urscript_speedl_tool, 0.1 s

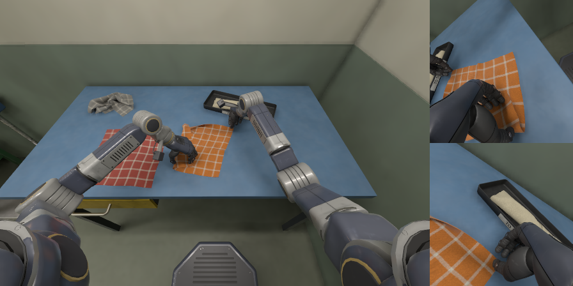R 82 577 563, -14 99 -9, -2 8 100, 10, tips 15 35 124, 21 61 126, 4 59 125, -12 59 122, -28 60 110. L -136 579 354, -20 98 -4, -95 -21 -22, 49, tips 15 -15 124, 21 -78 126, 4 -80 125, -13 -79 122, -28 -82 109. Base. Head 0 52. Camera 1462, 0 79 61, 100 0 0

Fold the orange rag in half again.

speedl(in_tool([0.000, 0.000, 0.000, 0.00, 0.00, 0.00]), a=5) # right
rq_move(219) # right
set_thumb([0.000, 0.000, 0.000]) # right
set_index([0.000, 0.000, 0.000]) # right
set_middle([0.000, 0.000, 0.000]) # right
set_ring([0.000, 0.000, 0.000]) # right
set_little([0.000, 0.000, 0.000]) # right
speedl(in_tool([0.000, 0.000, 0.000, 0.00, 0.00, 0.00]), a=5) # left
rq_move(123) # left
set_thumb([0.000, 0.000, 0.000]) # left
set_index([0.000, 0.000, 0.000]) # left
set_middle([0.000, 0.000, 0.000]) # left
set_ring([0.000, 0.000, 0.000]) # left
set_little([0.000, 0.000, 0.000]) # left
set_base([0.000, 0.000, 0.00])
set_head([0.00, 0.00])
